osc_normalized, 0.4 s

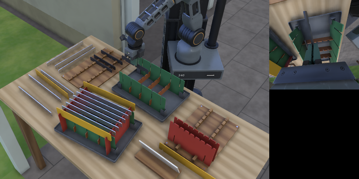R 280 -324 977, -1 0 -100, -75 66 1, 3. Base. Camera 1446 -340 1952, -70 1 -71, 1 100 0

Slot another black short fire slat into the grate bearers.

[0.392, 0.304, -0.128, 0.000, 0.000, 0.000, 1.00, 0.000, 0.000, 0.000]
